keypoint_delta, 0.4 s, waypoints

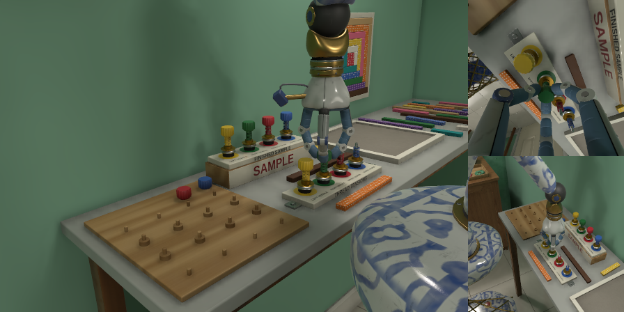R 165 241 718, 1 100 -1, 29 0 96, 20, tips 0 -18 145, 16 9 146, -16 10 146. Base. Camera 314, -1 32 95, 100 4 0

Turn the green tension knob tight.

R501498500486500530512499473t500518490i476487485m524486484 B501501500
